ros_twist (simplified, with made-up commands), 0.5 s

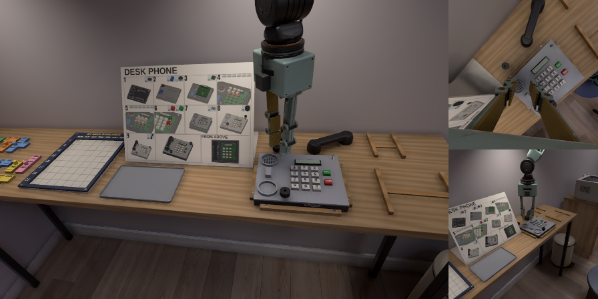R 479 -658 95, -1 1 -100, -60 80 1, 38. Camera 480 -83 520, 21 -77 -61, -98 -18 -11

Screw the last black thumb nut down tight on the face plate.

twist: {linear: {x: 0.013, y: -0.098, z: -0.002}, angular: {x: 0.00, y: 0.01, z: 0.71}}
gripper: {position: 0.038}
